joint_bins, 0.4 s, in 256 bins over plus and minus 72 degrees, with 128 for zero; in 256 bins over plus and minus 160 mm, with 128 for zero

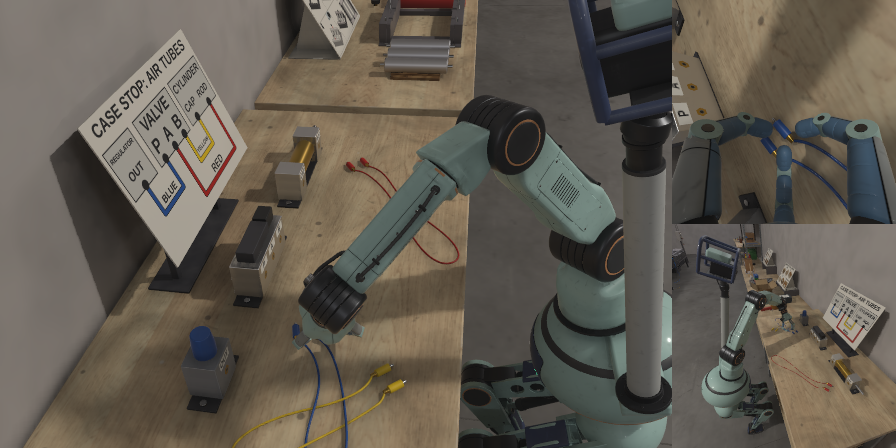R joints -44 23 89 -43 79 -52, 443 221 34, 23 -54 -81, -31 74 -59, 28, tips 0 -22 132, 19 11 133, -19 11 133. Torso joints 95. Base. Camera 224 961 856, 19 -77 -61, -98 -19 -6

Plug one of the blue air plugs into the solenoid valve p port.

128 129 128 127 129 128 51 128 128 128 128 128 128 128 128 128 128 128 128 128
